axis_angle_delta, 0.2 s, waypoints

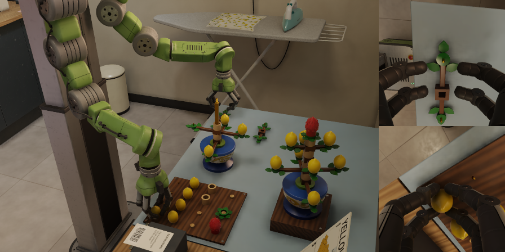R 385 -331 34, -1 0 -100, 51 86 0, 5, tips 19 -10 146, 18 11 146, -18 10 146, -18 -10 146. L 378 329 37, 0 0 -100, 100 5 0, 36, tips 19 26 131, 18 -26 131, -18 -26 130, -18 25 131. Base. Camera 887 -1132 899, -36 77 -52, 92 39 -5

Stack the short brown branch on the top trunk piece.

right position: 0.0 0.1 0.0; gripper: 0.0; thumb: 0.0 0.6 -0.2; index: 0.0 -0.9 -0.3; middle: 0.0 -0.9 -0.4; ring: 0.0 0.9 -0.4
left position: 0.0 0.0 0.0; thumb: 0.0 0.0 0.0; index: 0.0 0.0 0.0; middle: 0.0 0.0 0.0; ring: 0.0 0.0 0.0
base: 0.0 0.0 0.0
